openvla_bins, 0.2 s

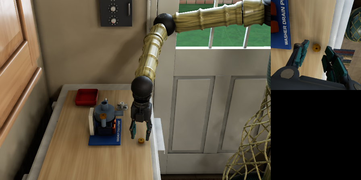R 23 186 1299, -1 86 51, 98 10 -15, 49. Base. Camera 1738, 0 -86 -51

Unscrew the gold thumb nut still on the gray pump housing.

119 106 116 128 149 139 113 128 128 128
